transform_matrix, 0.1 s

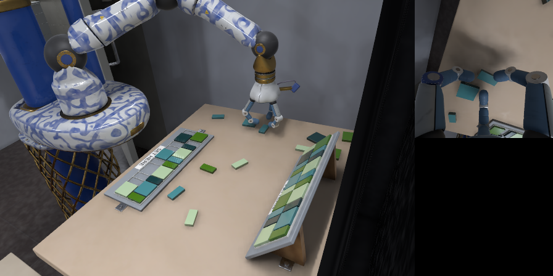R 545 286 21, 0 0 -100, 0 -100 0, 38, tips 0 -27 133, 24 13 132, -24 13 132. Base. Camera 865 -470 523, -50 67 -55, 84 53 -12
matrix: 1.000 0.004 0.003 0.545 0.004 -1.000 0.001 0.286 0.003 -0.001 -1.000 0.021; gripper: 0.038; thumb: 0.000 -0.027 0.133; index: 0.024 0.013 0.132; middle: -0.024 0.013 0.132
base: 0.000 0.000 0.000

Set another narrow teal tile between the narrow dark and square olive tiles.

matrix: 1.000 0.003 0.003 0.545 0.003 -1.000 0.001 0.285 0.003 -0.001 -1.000 0.010
